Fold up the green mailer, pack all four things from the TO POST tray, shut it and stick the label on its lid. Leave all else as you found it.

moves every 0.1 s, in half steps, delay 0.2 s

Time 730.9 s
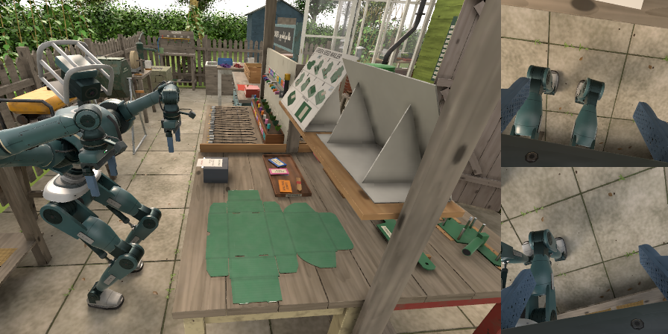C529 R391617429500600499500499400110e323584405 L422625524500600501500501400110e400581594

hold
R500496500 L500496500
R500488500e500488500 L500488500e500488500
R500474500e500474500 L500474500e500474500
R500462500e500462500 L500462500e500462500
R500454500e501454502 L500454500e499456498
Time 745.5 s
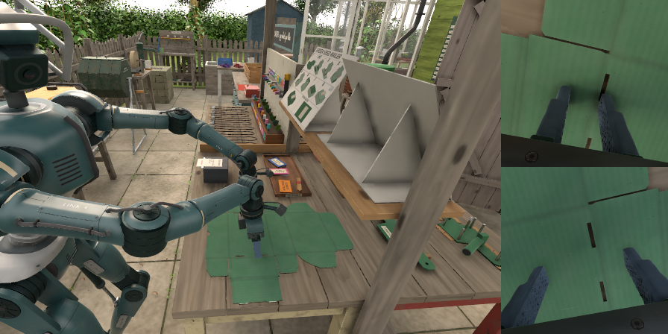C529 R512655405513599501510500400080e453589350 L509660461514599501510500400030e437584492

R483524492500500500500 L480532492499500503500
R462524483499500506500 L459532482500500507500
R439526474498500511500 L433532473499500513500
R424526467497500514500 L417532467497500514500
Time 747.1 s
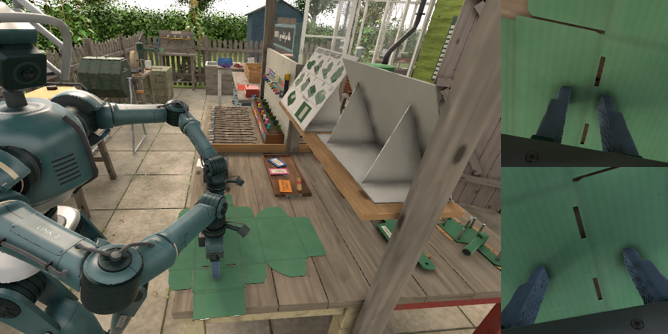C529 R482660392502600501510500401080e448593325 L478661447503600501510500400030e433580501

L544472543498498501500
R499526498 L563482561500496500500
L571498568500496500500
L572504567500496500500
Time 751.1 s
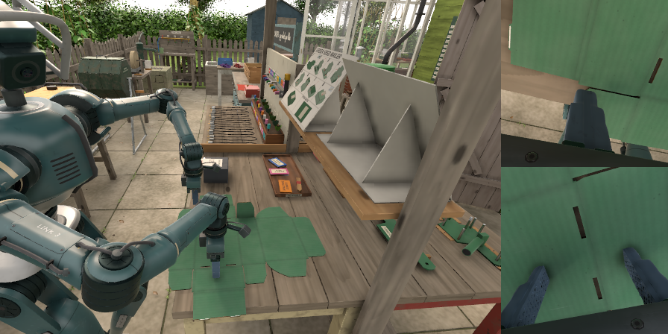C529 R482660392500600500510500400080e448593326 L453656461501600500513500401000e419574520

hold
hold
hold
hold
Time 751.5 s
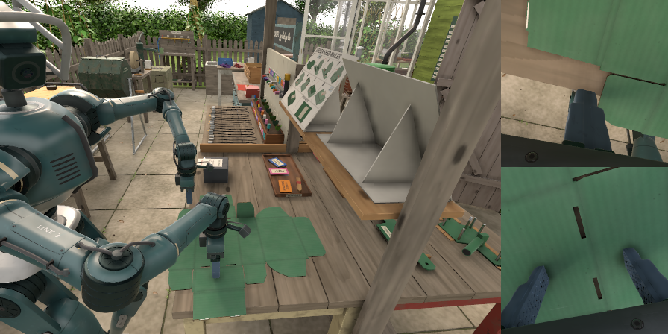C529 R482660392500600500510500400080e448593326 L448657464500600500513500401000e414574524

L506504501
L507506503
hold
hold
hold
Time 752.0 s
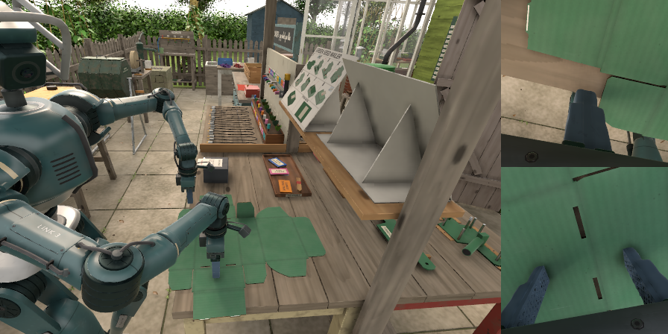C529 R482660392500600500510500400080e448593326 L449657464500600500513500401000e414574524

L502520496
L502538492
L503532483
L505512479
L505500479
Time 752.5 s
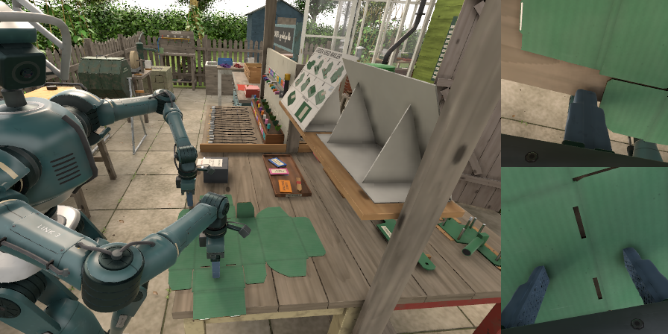C529 R482660392500600500510500400080e448593326 L449661463500600501513501401000e415576523

L504494485
L503480491
L504468488
L505458479
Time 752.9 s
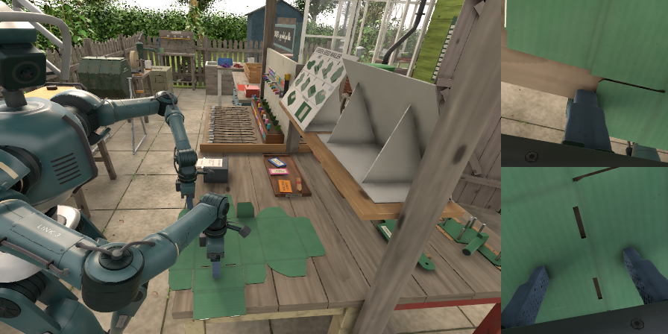C529 R482660392500600500510500400080e448593326 L449661461500600502514502401000e417577521

L507456468
L509460450
L511468432494500499500
L514484418487500499500e536494461
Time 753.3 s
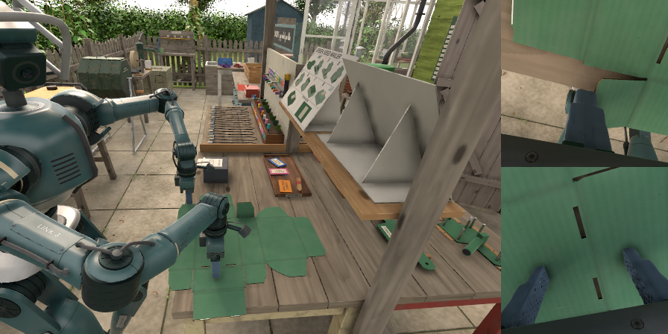C529 R482660392500600500510500401080e448593326 L449653458500600502514502401000e418573520

L512504419484500499500
L511516427480500499500
L509534436479500497500
L509558450484500499500
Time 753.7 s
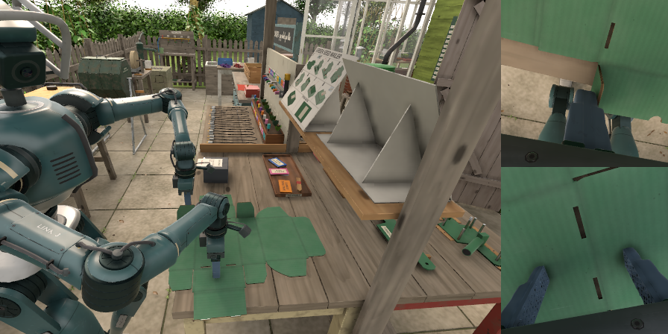C529 R482660392500600500510500401080e448593326 L452648444501600496513496401000e425572513

R499520498500500500460 L508564466496500501540
R494498492500500500460 L513514484511500502540
R485476481498500501460 L524454493521500503540
R472470466500500500460 L544440504520500501540
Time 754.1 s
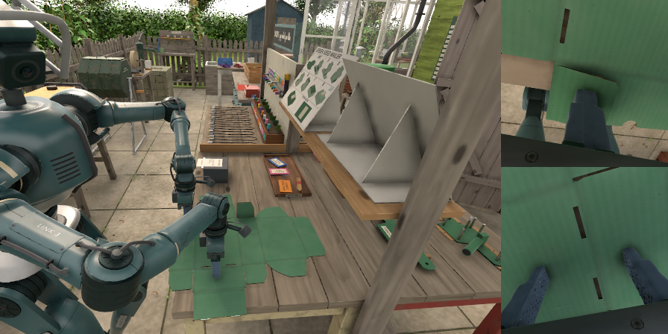C529 R482660392500600500510500401079e448593326 L453659433502599487513486402000e429580507

R462478451500500500460 L556462515513500501540
R456496443500498500460 L565496531507500500540
R455502441500498500460 L565522542503500501534
R454504440500498500500 L553544556
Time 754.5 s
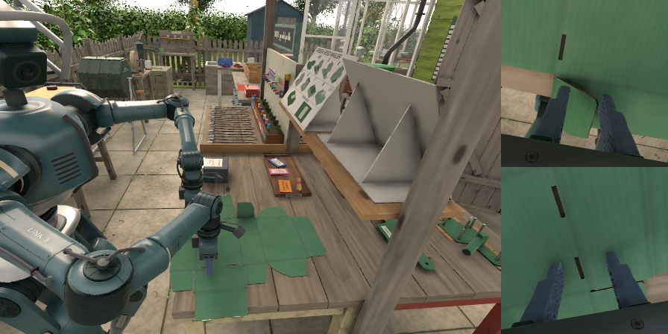C529 R477656385500600500510500401040e446591318 L461650433500600499514499401036e433574501

R454502440 L536552560
R454504440499496503500 L519556542e492520513
R457504445 L507552517
R472502463 L500534500
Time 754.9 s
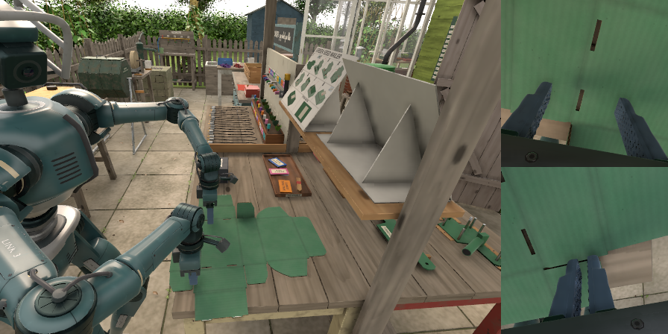C529 R466656371501600500512500401000e435589301 L472659446499600500514500401070e432579503

hold
R503504501
R504504502
R503502501500500500500
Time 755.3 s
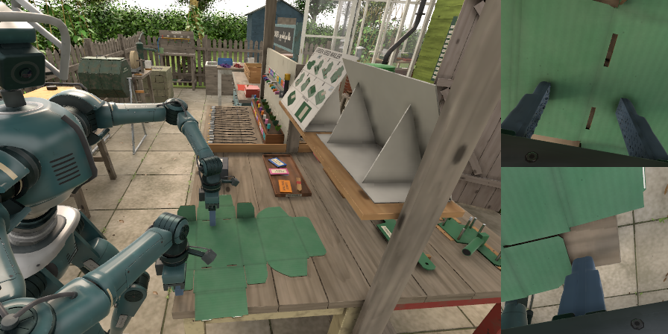C529 R461656364500600500513500401000e432589297 L473661447500600501514501401071e432579503

hold
R507512500
R513532501500498500500
R512536507
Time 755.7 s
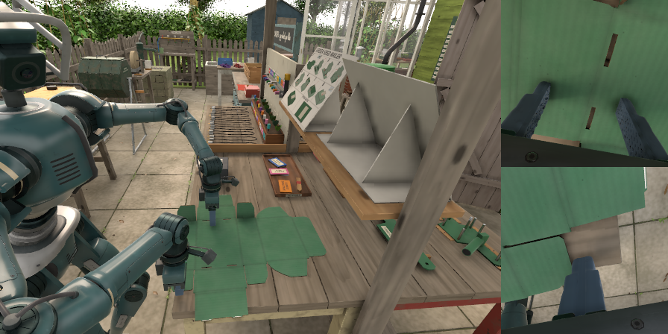C529 R461656364500600500513500401000e432589297 L473661446500600501514501401071e432579503

R507520517
R502502521
R502498518
R502486511
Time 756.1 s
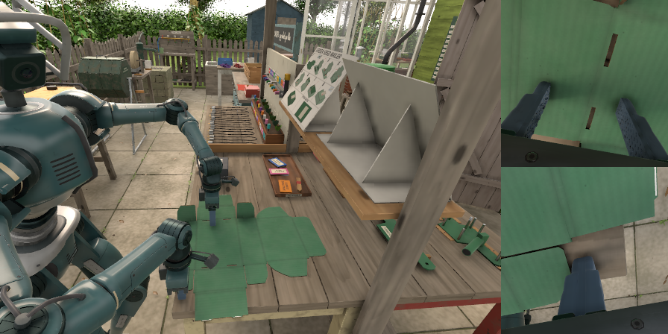C529 R462661366501600500514500401000e434591299 L473661446500600501514501401071e432579503

R502472511
R501462519
R499458527
R498458543
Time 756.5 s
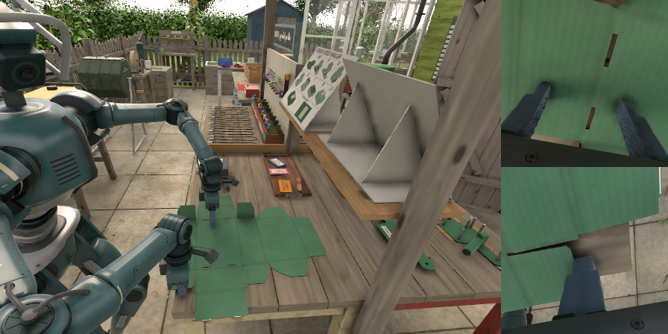C529 R462658367500600499514499401000e434590299 L473661446500600501514501401071e432579503

R496464561
R494476577507498503500
R492494588514498503500
R494508579518500502500
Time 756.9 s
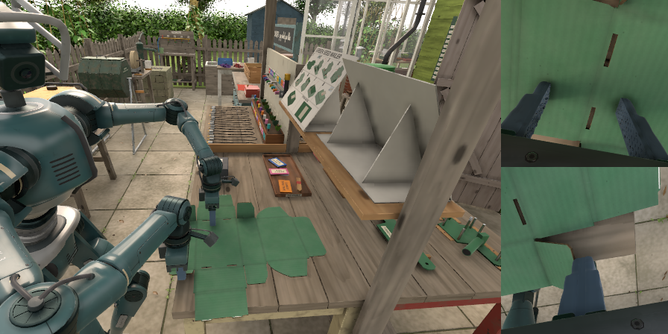C529 R461648375501600499514499401000e440588306 L473661447500600501514501401071e432579503

R493524568522500504500
R494546558518500505500
R496570544
R486552529500500493500
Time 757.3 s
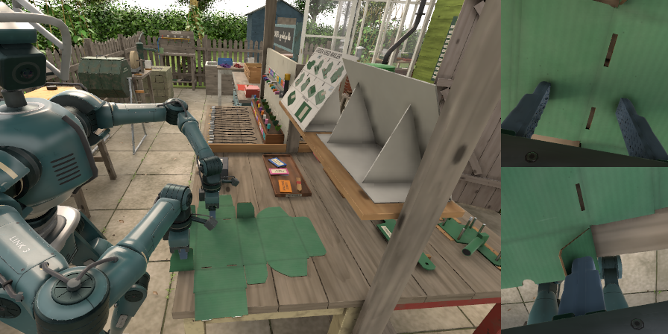C529 R459650389499599510514510402000e442591311 L473661447500600501514501401071e432579503

R465496512492502481500
R450462505489502474500
R451468502490502471500
R455492502493502468500
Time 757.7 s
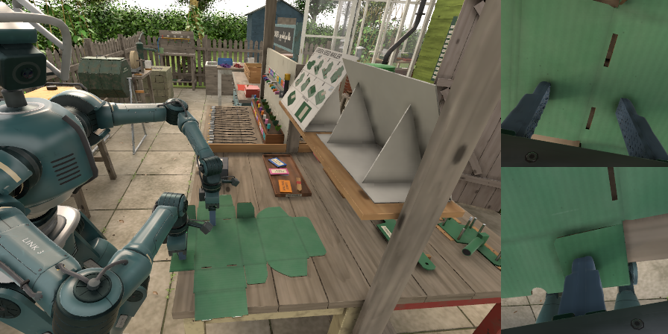C529 R454657396504599511514511402000e443596316 L473661447500600501514501401071e432579503

R461512500496500469500
R471528500498500472500
R484540501498500479500
R499556503499500488500
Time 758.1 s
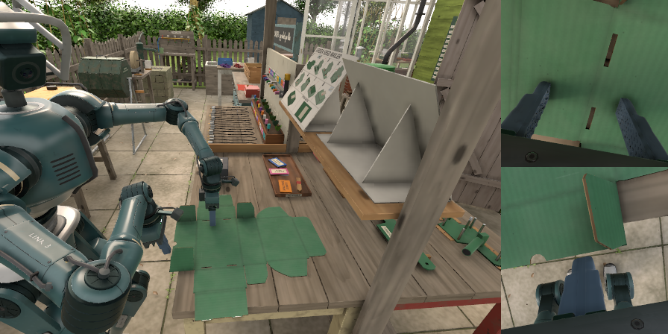C529 R444654396527596506515502401000e445597319 L473661447500600501514501401071e432579503

R514570503499500496500
R524560503
R529528504500500500500
R528488505
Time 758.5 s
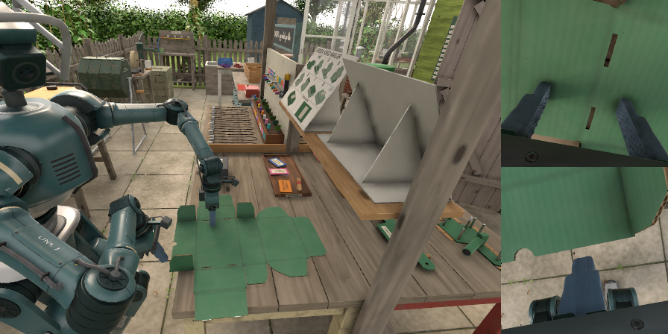C529 R443665396537593505514500401000e443603322 L473661447500600501514501401071e432579503

R521458503
R518442502
R532432505
R545434506
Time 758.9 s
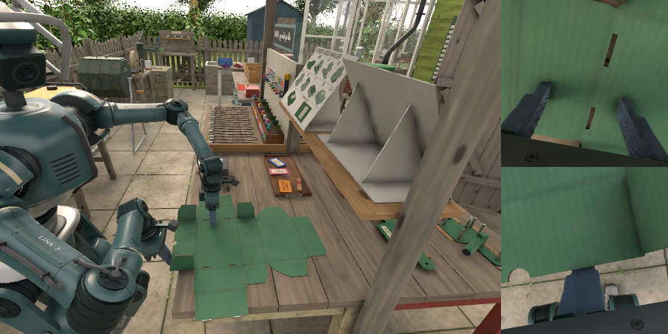C529 R447664397537593505515500401000e444602322 L473661446500600501514501401071e432579503

R554442509
R559458508
R557474509
R556470503501500504500
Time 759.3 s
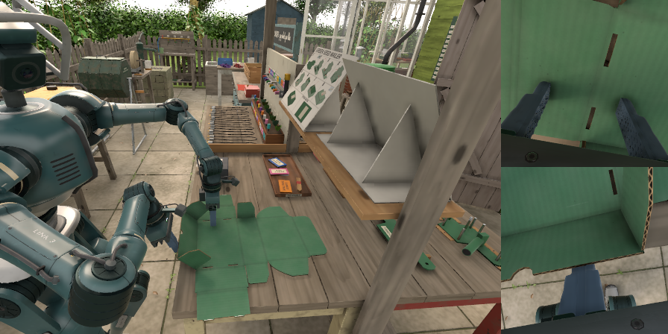C529 R454651398537593505514500401000e446594321 L473661446500600501515501401071e432579503

R554450494497500514500
R567452485496500519500
R589482481496500522500
R597512472496500522500
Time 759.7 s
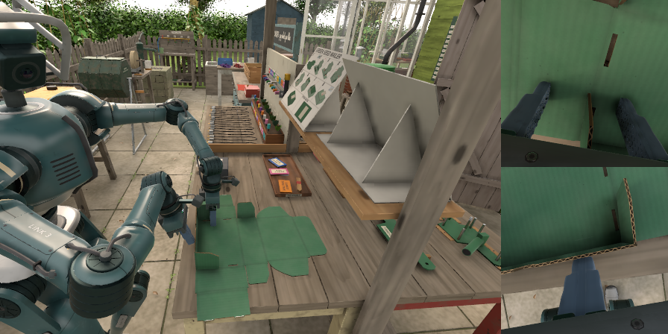C529 R464643398532595505515500401000e448588321 L473661446501600501515501401070e432579503

R596526463498500518500
R592532454499500516500
R588536445499500516500
R586540438497500514500
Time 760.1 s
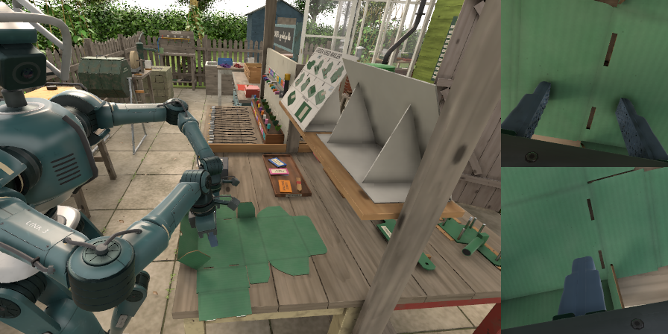C529 R483643393517598502515500401000e448585321 L473661446500600501515501401070e432579503

R584540438498500511500
R584540438498500511500
R587540436496500512500
R567532449497500509500
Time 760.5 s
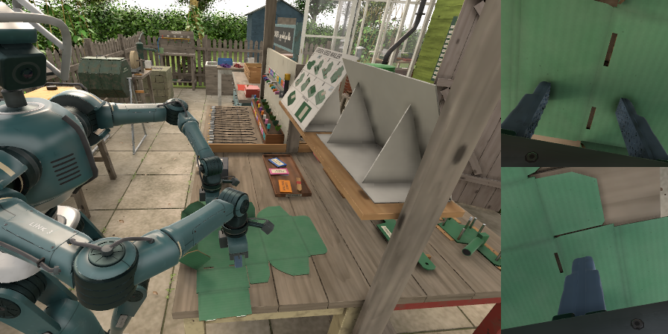C529 R500650381507600501515500401000e449588324 L473661446500600501515501401070e432579503

R532518476
R511506495
hold
hold
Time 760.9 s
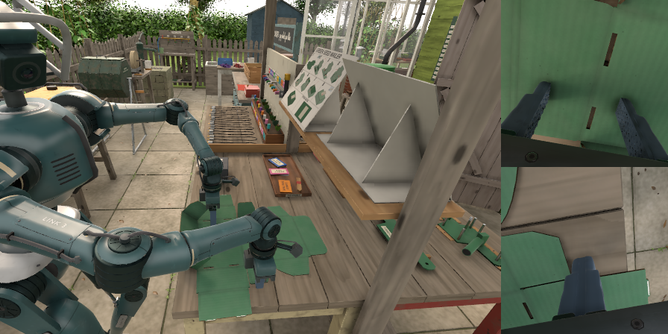C529 R513656371500600500515500401000e451590332 L473661446500600501515501401070e432579503

R507522507
R512538514498496501500
R509532520
R506512523
